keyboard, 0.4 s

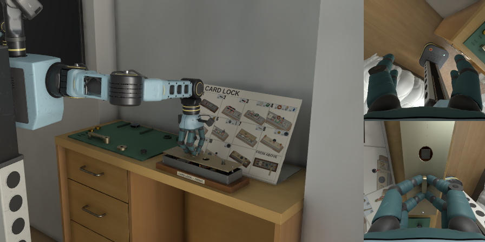R 36 529 1488, 2 100 -4, -61 -2 -80, 3, tips 19 -9 130, 19 10 130, -19 5 129, -19 -4 128. L -719 356 1912, 0 100 0, 100 0 -8, 112, tips 19 66 131, 19 -66 131, -19 -66 131, -19 66 131. Base. Camera 613, 0 27 96, 100 0 0

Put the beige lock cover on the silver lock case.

R> f6 s3 e1 j1 x3
